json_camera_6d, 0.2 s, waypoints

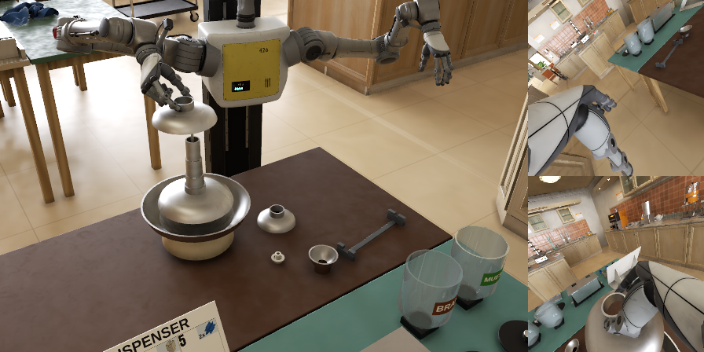R -199 -183 1326, 72 68 12, -34 50 -80, 29, tips 13 18 134, 15 79 135, 7 48 68, -11 46 60. L 587 -357 1905, -2 84 55, -35 -52 78, 104, tips 9 10 133, 25 -112 135, 7 -113 135, -11 -113 131. Base. Camera 1022, 2 -84 -55
{"right": {"position": [-0.199, -0.183, 1.326], "rotation": [0.601, -0.536, -0.593, -0.341, 0.500, -0.796], "gripper": 0.029, "thumb": [0.013, 0.018, 0.134], "index": [0.015, 0.079, 0.135], "middle": [0.007, 0.048, 0.068], "ring": [-0.011, 0.046, 0.060]}, "left": {"position": [0.587, -0.357, 1.905], "rotation": [-0.937, 0.173, -0.303, -0.348, -0.521, 0.780], "gripper": 0.104, "thumb": [0.009, 0.010, 0.133], "index": [0.025, -0.112, 0.135], "middle": [0.007, -0.113, 0.135], "ring": [-0.011, -0.113, 0.131]}, "base": [0.000, 0.000, 0.000]}

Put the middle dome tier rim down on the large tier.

{"right": {"position": [-0.185, -0.176, 1.338], "rotation": [0.603, -0.536, -0.591, -0.333, 0.503, -0.797], "gripper": 0.014, "thumb": [0.013, 0.047, 0.127], "index": [0.020, 0.052, 0.127], "middle": [0.007, 0.048, 0.068], "ring": [-0.011, 0.045, 0.061]}, "left": {"position": [0.587, -0.358, 1.904], "rotation": [-0.937, 0.172, -0.303, -0.348, -0.519, 0.781], "gripper": 0.104, "thumb": [0.009, 0.010, 0.133], "index": [0.025, -0.112, 0.135], "middle": [0.007, -0.113, 0.135], "ring": [-0.011, -0.113, 0.131]}, "base": [0.000, 0.001, 0.000]}
